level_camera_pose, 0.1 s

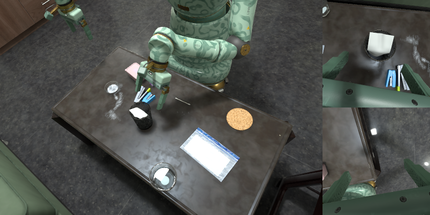R -438 569 788, 0 100 0, -81 0 59, 110. L -116 604 425, -35 87 -35, -70 1 72, 110. Camera 744, -10 84 53, 99 11 0
R390642447500600500419500559110 L471651356465587465430501572110

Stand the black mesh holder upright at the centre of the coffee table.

R391642447 L468651356464587465430500572110
